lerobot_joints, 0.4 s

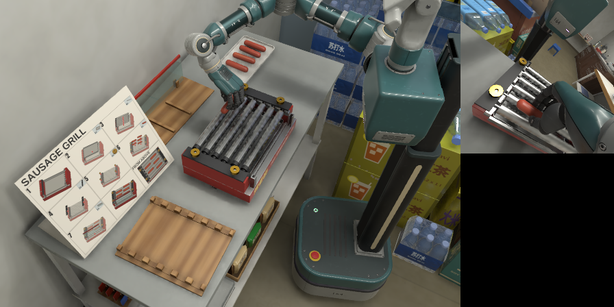R joints 101 26 -110 74 -43 95 63, 509 -70 146, 0 0 -100, -94 35 0, 17, tips 15 30 125, 21 62 125, 4 62 125, -13 61 122, -28 58 109. Torso joints 623. Base. Camera 381 955 1196, 8 -61 -79, -99 -13 1
{"j1.pos": 101.5, "j2.pos": 26.0, "j3.pos": -109.9, "j4.pos": 73.7, "j5.pos": -42.8, "j6.pos": 95.3, "j7.pos": 63.1, "grip.pos": 18, "thumb_x.pos": 15.0, "thumb_y.pos": 29.6, "thumb_z.pos": 124.6, "index_x.pos": 21.4, "index_y.pos": 62.0, "index_z.pos": 125.5, "middle_x.pos": 3.6, "middle_y.pos": 61.9, "middle_z.pos": 125.3, "ring_x.pos": -12.6, "ring_y.pos": 60.9, "ring_z.pos": 121.8, "little_x.pos": -27.6, "little_y.pos": 58.0, "little_z.pos": 109.4, "t1.pos": 623.3, "forward.pos": 0.0, "left.pos": 0.0, "turn_left.pos": 0.0}

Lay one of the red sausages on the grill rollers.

{"j1.pos": 99.8, "j2.pos": 25.4, "j3.pos": -110.5, "j4.pos": 73.4, "j5.pos": -44.4, "j6.pos": 94.8, "j7.pos": 61.1, "grip.pos": 2, "thumb_x.pos": 14.7, "thumb_y.pos": 40.2, "thumb_z.pos": 122.0, "index_x.pos": 20.6, "index_y.pos": 56.0, "index_z.pos": 123.3, "middle_x.pos": 3.8, "middle_y.pos": 58.7, "middle_z.pos": 124.0, "ring_x.pos": -11.9, "ring_y.pos": 58.7, "ring_z.pos": 120.7, "little_x.pos": -27.6, "little_y.pos": 58.5, "little_z.pos": 109.4, "t1.pos": 623.4, "forward.pos": 0.0, "left.pos": -0.1, "turn_left.pos": 0.0}
